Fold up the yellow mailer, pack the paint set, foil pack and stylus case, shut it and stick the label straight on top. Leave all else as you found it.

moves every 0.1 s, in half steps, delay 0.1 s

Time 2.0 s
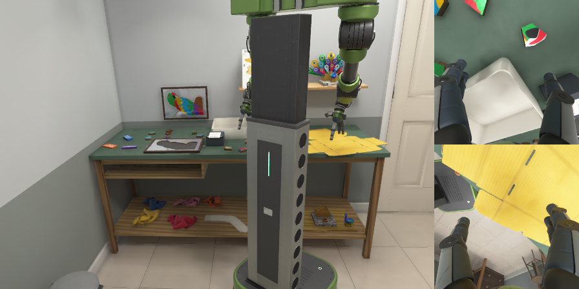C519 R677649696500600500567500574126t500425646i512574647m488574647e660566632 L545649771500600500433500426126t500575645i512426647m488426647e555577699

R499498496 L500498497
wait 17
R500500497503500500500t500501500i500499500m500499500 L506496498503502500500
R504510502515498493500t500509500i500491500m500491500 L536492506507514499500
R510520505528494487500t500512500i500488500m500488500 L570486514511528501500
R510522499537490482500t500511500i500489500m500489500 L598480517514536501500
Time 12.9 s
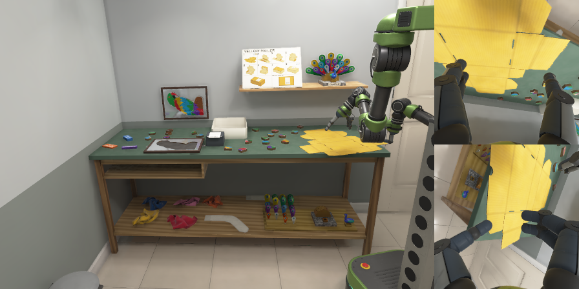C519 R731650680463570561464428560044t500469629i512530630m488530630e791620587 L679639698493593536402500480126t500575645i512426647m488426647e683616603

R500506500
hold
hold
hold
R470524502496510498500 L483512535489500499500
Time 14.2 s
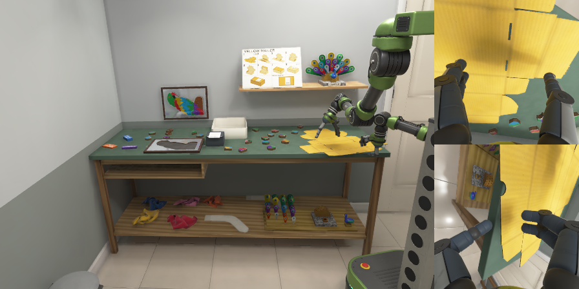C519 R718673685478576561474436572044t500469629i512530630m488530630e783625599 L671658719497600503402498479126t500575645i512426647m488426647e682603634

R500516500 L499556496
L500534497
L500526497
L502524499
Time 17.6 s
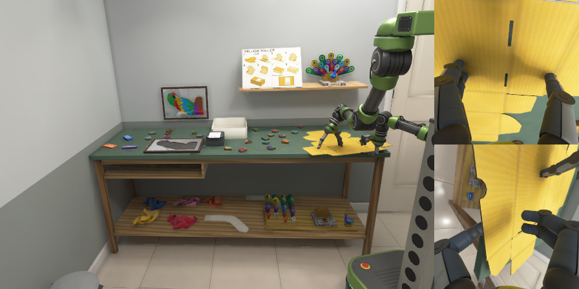C519 R719668687474573563472432567047t500466630i512530630m488530630e783625598 L673671710500600504402500480126t500576645i512424646m488425646e682609627

R495452541511466501500t500503499 Li500519507
R493458545506460500500t500505499 L498534491t500493502
R492466546502458499500t500506499 Li500520506m500510503
R492476546502456499500t500506499 Li500520506
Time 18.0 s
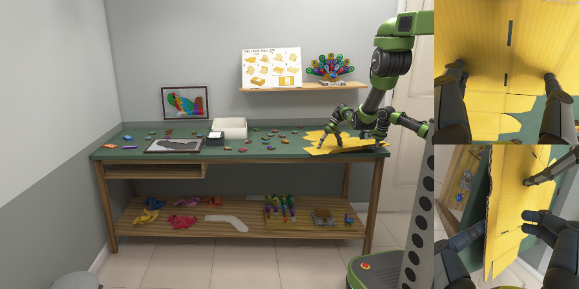C519 R718661693460570559459429557046t500467630i512530630m488530630e781625601 L673671711499600504402500478126t500576645i512424646m488425647e682608628

R493484545503456497500t500506499 L498534488495506510500i500521506
R495494544502456496500 Lt500493503
R495500544500456497500 Li500522506
R495504541500456497500
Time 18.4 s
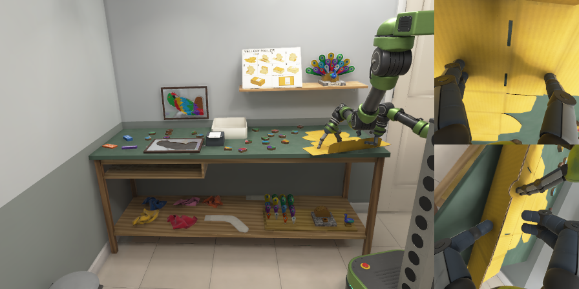C519 R717659698449570549447429546042t500471629i512530630m488530630e779624606 L674671711499600504402500478126t500576645i512424646m488425646e682608628

R495508538500456497500t500501500 Li500522507m500510504
R495514538503456497500 Li500523507
R505512527503456500500t500499501 Lt500493504m500511504
R518504506503456503500t500498501 Lt500492504i500524507
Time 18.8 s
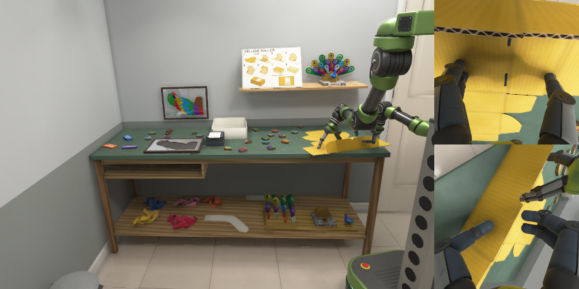C519 R716660704438571535436429530041t500472629i512530630m488530630e776623613 L674671711499600504402500478126t500576645i512424646m488425647e682608628

R535496486504456507500
R550494473506456510500t500497501
R560494472506458513500t500497501 Lt500492503i500525507
R566498476503462513500t500497501 Lm500511503
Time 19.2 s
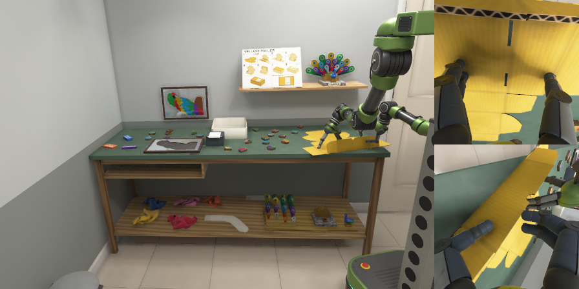C519 R722659701428567519434426511042t500471629i512530630m488530630e778623613 L674671711499600504402500478126t500576646i512424646m488426647e682608628

R567500483503466513500t500497501
R566504486502468512500
R555504500502470509500 Li500526507
R532502528502470506500 Lt500491503
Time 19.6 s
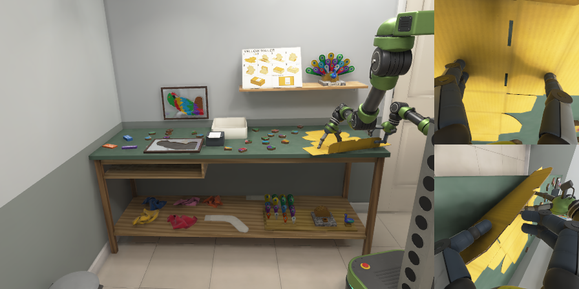C519 R733659697421561505439421497045t500468630i512530630m488530630e782624611 L674671711499600503402500478126t500576646i512424646m488426646e682608628

R497500549504470502500t500500499
R466498553503470500500 Li500527507
R442498536503472497500 Lt500491503
R430500510500474497500t500501500 Lm500510504
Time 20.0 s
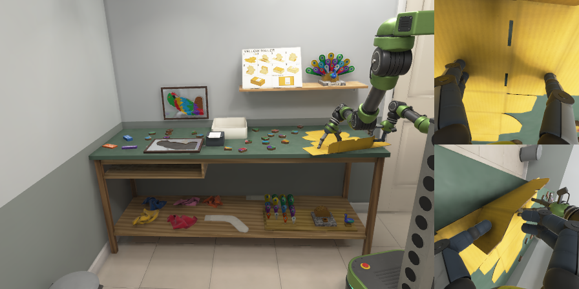C519 R733659704420559491442420485045t500468629i512530630m488530630e781622620 L674671711500600503402500479126t500576645i512425646m488426646e682608628

R427502485500476497500 Li500528507
R432506469500478497500 Lt500490503
R441512458502482499500
R453516454500484500500t500501500 Lt500490504
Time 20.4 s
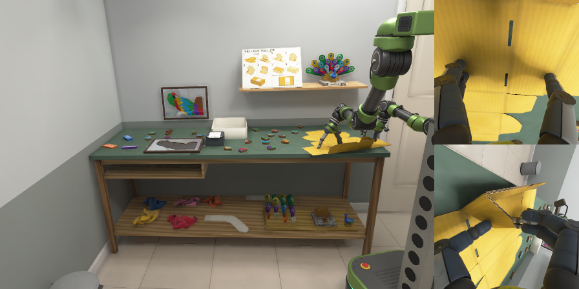C519 R720659700424561479444421475044t500468629i512530630m488530630e776620625 L674671711500600504402501479126t500576645i512425646m488426647e682608628

R468520453500484500500 Li500529507
R479524457500486500500t500501500
R487522466500490500500
R493514480 Lt500489504
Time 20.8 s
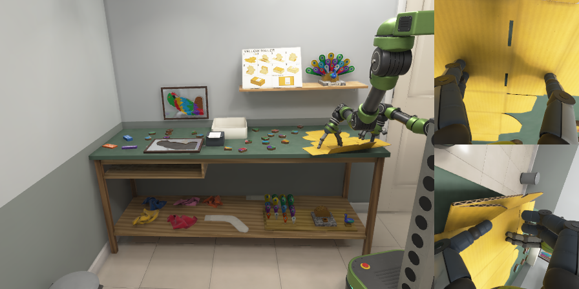C519 R716662693425561473446421471043t500469629i512530630m488530630e776621622 L674671711500600504402501479126t500576645i512425646m488426647e682608628

R497504497 Li500530506
R503490519500504500500
R508482535500508500500t500499501
R515480542498510501500 Li500530507
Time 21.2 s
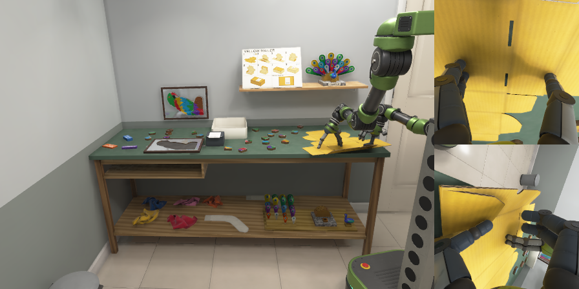C519 R716662694425561474446421471043t500470629i512530630m488530630e776621623 L674671711500600504402501479126t500576645i512425646m488426647e682608628

R522482544498512501500t500499501
R528484542498512501500t500499500 Lt500488505
R535488536500512500500t500499500
R542490528500512500500 Lm500509503
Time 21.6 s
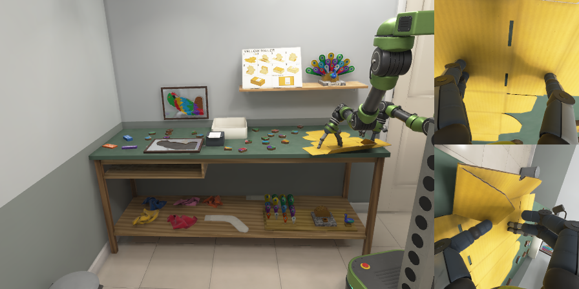C519 R720659701423560478445421475044t500469630i512530630m488530630e776620626 L674671711500600504402501480126t500576645i512425646m488426647e682608627

R547492518500514500500
R548492504500512500500 Li500531508
R540494513500510497500
R526498546502506496500 Lt500488504
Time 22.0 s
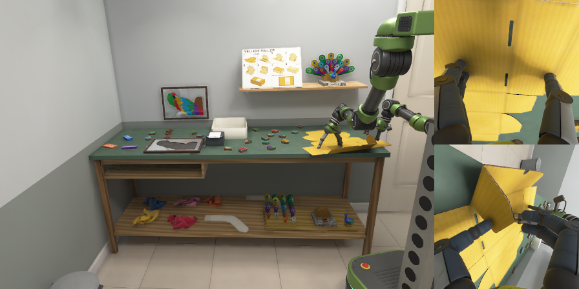C519 R728657703422560484443420479044t500469630i512530630m488530630e779620625 L674671711500600504402500480126t500576646i512425646m488426647e682608628

R510502580502504493500
R503504600501504492500 Lt500488504
R500504605501504489500 Lt500488504
R503506605502504487500 Li500532507
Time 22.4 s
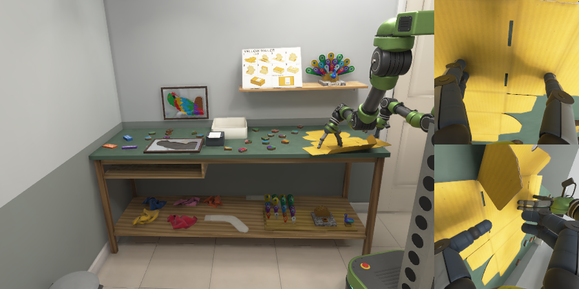C519 R731658717424563486440423480044t500468630i512530630m488530630e778617634 L674671711500600503402500480126t500575645i512425646m488426647e682608628

R504508604504502486500
R506512603506504485500 Lm500508503
R509518594506504482500
R513528581506506479500
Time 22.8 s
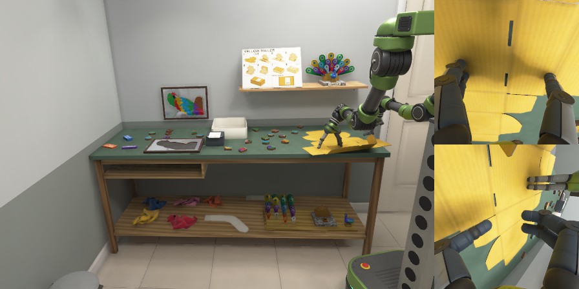C519 R732659735429569489434428480044t500468630i512530630m488530630e775607651 L674671711500600503402500480126t500575645i512425646m488426647e682608628

R516534560504504481500 Lt500487504
R516536534502504487500
R513536515502502493500 Li500533507
R510534505 Lt500487505
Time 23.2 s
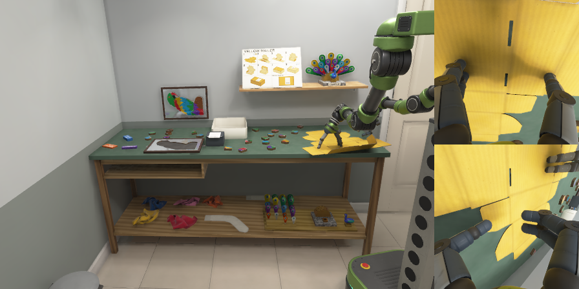C519 R735666744435576492427435480044t500468630i512530630m488530630e773597662 L674671711500600503402501480126t500575645i512425646m488426647e682608628

R504526502
Lm500508502
hold
R498502501 Li500533507
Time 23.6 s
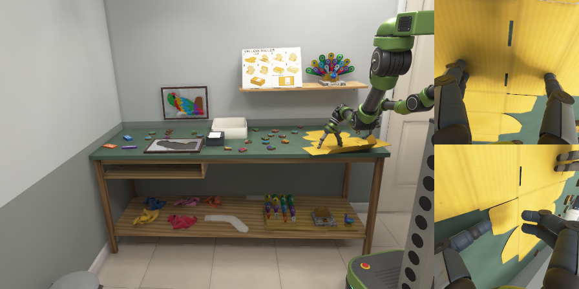C519 R736669745436576492426436480044t500468630i512530630m488530630e773596663 L674671711500600503402500480126t500576645i512425646m488427646e682608628

hold
Li500534507
Lm500507503
R497506505 L498534491498504504500
R496510511500498500500 L498534494500504500500t500486505
R492510509 L499534496500504500500m500506502
R488508505 Lm500505502
